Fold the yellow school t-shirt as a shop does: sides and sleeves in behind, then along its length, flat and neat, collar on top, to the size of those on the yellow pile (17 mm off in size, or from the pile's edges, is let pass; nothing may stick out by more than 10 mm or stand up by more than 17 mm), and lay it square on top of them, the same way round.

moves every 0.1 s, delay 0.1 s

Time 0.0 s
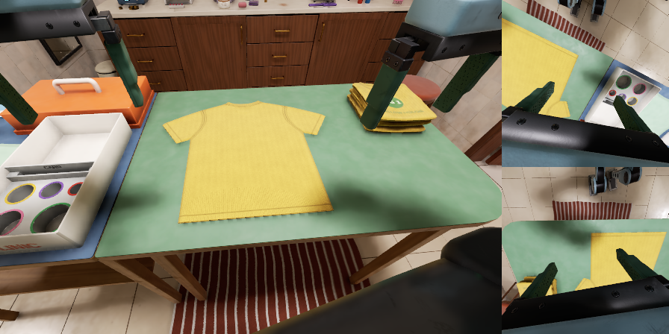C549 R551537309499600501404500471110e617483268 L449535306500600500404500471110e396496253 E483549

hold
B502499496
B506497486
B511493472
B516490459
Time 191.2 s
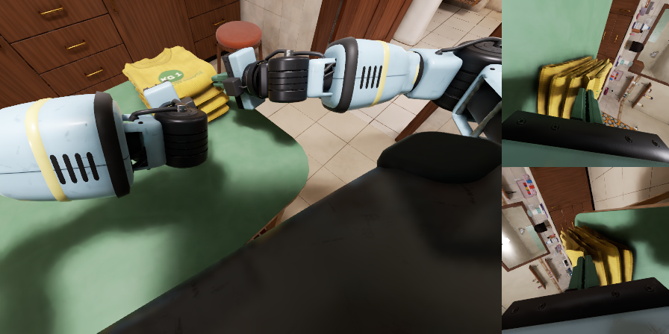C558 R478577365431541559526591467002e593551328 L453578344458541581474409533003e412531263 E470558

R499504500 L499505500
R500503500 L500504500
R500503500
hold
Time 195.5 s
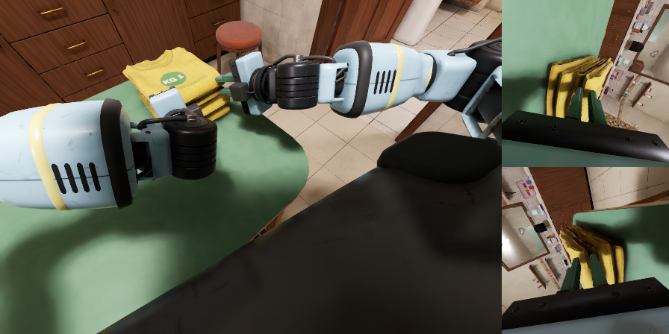C558 R481576360431541559526591467026e596549326 L456577339458542581474409533024e413530263 E470558

R502495497 L502495497
R505496493 L505496493
R507497491 L508497491
R508497491500500499500 L508497490e503494501
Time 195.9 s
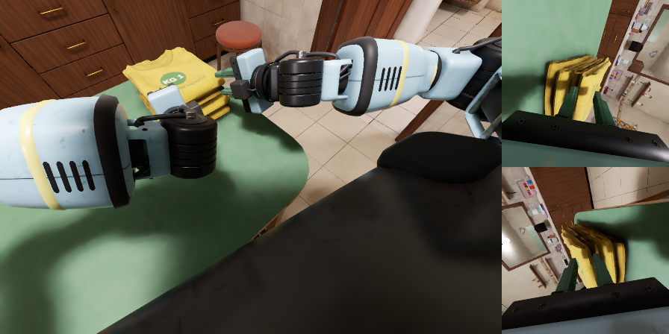C558 R483573358431541559526591467030e598549326 L458575337458542581474409533030e413529263 E470558

R509497496497500497500 L503497491497500498500
R508497500494499496496 L499498493494501495495
R508498503492499495500 L496498493493501493500
R509498504491499493494 L495497492492501492495
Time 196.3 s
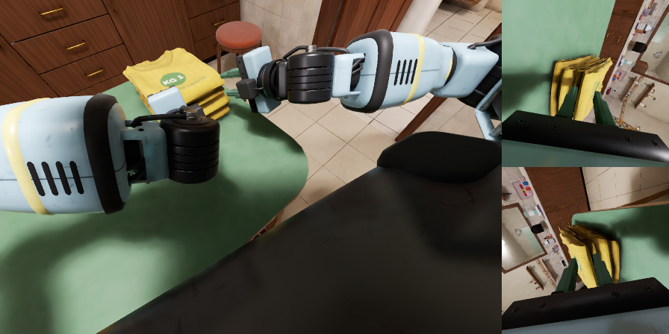C558 R486573357432548556530587462026e601545325 L459574334461548579470413538025e410527261 E470558

R509498505489499492500 L494498493490502491500
R508499507488499492496 L492499493489502490496
R507500508487499491500 L490501494489501490500
R505501509487499490497 L489502495488501490496
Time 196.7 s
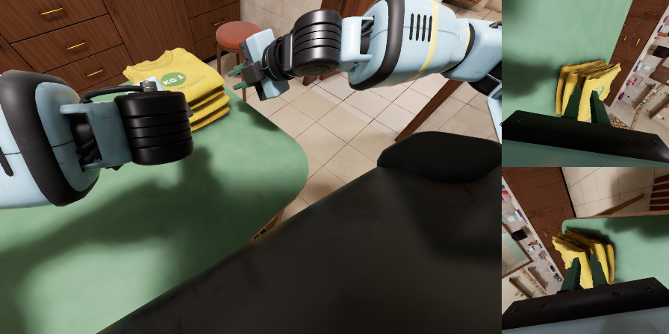C558 R490572360438564546540576448019e600539326 L455573330471564571459425552019e402527256 E470558

R503503512487499490500 L486503498487501489500
R501505514486500490496 L484503501487500488497
R497506514486500490500 L484505505487500489500e490503492
R494506513486500490497e472492511 L486507508488501489496e494503495
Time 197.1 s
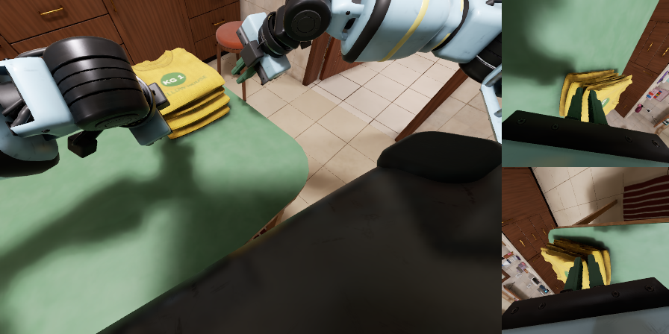C558 R491573365449581530551556435012e592537330 L449574330483581557449444565012e397528252 E470558

R493508512487500491500e470492510 L488508510489501489500
R491509511489500492500 L489509511489500490500
R491514510489499492500 L490513511490500491500
R491514510490500493497 L491514511491501492497
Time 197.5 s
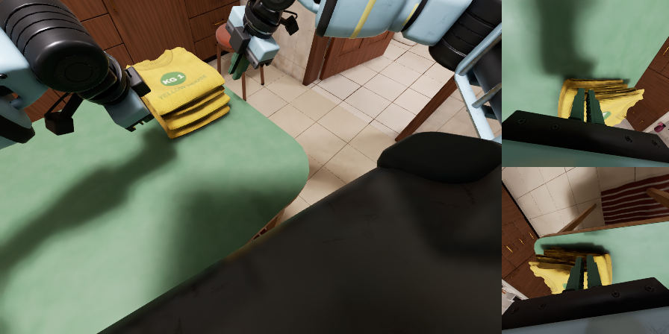C558 R488577370460591513558535426008e579534334 L444578335497591541442465574006e397531252 E470558

R491513508492500494500 L492513511492501493500
R492511506494500495500 L494511509494500494500
R496506504496500497500 L496506505
hold
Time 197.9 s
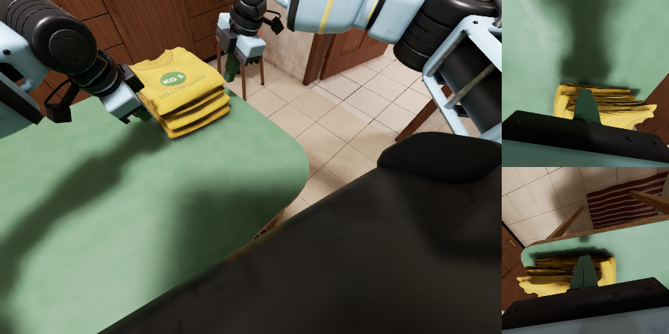C558 R484582373468595501560521423000e569536335 L441583339507595531440479577000e399535254 E470558

L501500500500500500500
hold
L500500500
hold
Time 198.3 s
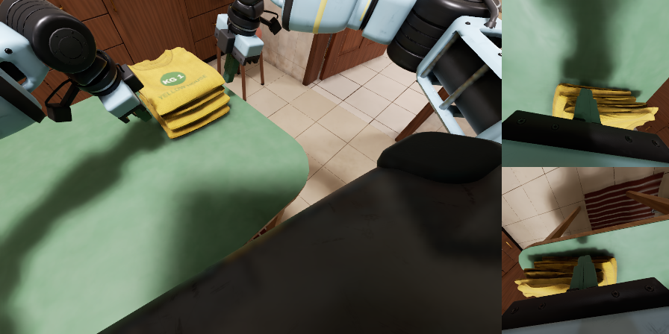C558 R484582373468595501560520423000e569536335 L441583339507595531440479577000e399535255 E470558

hold
R497501498 L502501502
R494501496 L505501504
R493501495 L506501505
R495500496 L504500504
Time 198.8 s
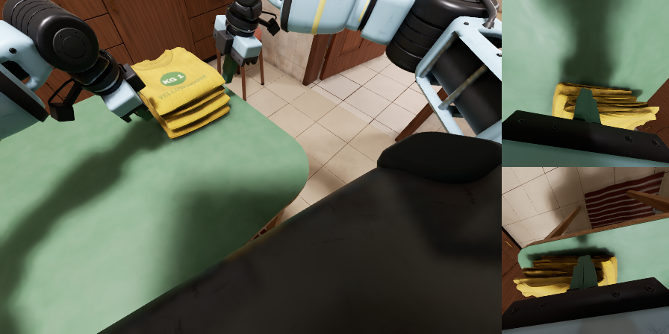C558 R482583372468595501560521423000e567536335 L442584340507595531440479577000e401535256 E470558

R496500497 L503500503
R497500497 L503500502
R499500497 L504500500
R500500496 L504500499
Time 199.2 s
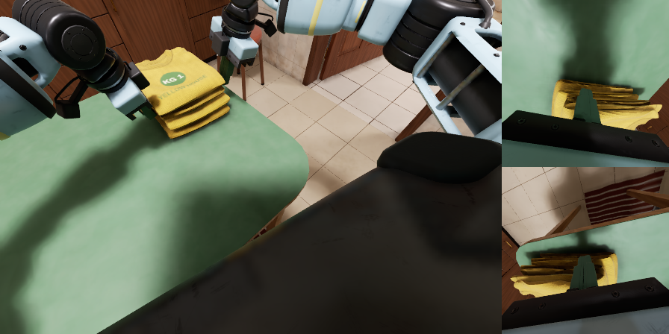C558 R481583371469595501560521423000e567536335 L443584341506595531440479577000e402535257 E470558

R500500496 L504500498
R500500496 L504500498
R500500497
hold
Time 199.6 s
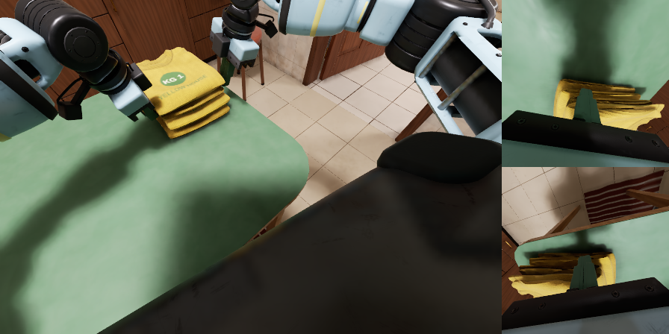C558 R482583370469595501560521423000e568536335 L444584340506595531440479577000e402535256 E470558

hold
R498500499 L502500501
R498500498 L503500502
R498500497 L503500501
R499500496 L503500499
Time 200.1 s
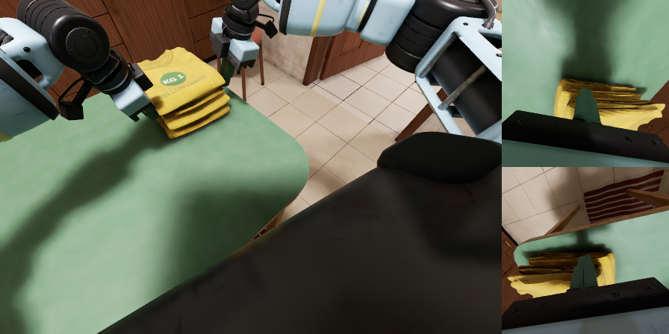C558 R482583370469595501560521423000e568536335 L445584340506595531440479577000e402535257 E470558

R500500496 L503500499
R500500496 L503500499
R500500498 L503500499
hold
